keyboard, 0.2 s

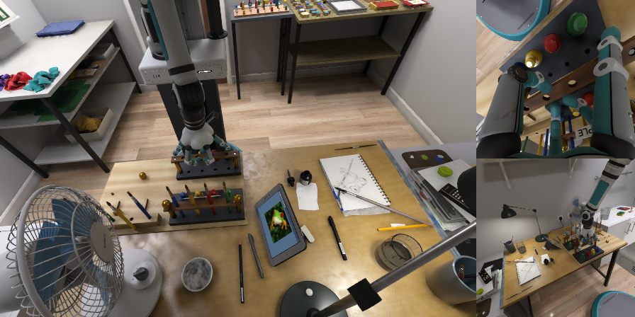R -165 566 493, -5 100 -3, 6 -3 -100, 25, tips 0 -23 131, 100 -32 140, 12 16 132, -11 16 131, -96 -31 142. Base. Camera 668, -5 76 65, 100 7 0

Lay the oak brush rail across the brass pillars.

> f5 x15
